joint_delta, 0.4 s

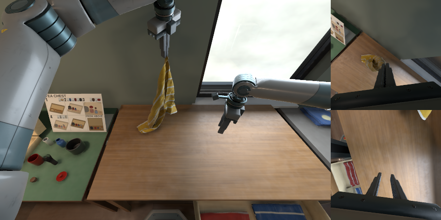R joints 91 55 -98 120 87 -83 -5, 518 -285 1063, 0 0 -100, 94 -34 0, 34. L joints 109 11 -84 74 85 -94 -71, 738 4 1348, 37 1 -93, 67 -69 26, 2. Torso joints 850. Base. Head 0 45. Camera 139 -1 1577, 70 0 -71, 0 -100 0

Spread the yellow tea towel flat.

R502505501510499499504500 L503501501510501497508503 B445475499 E500499
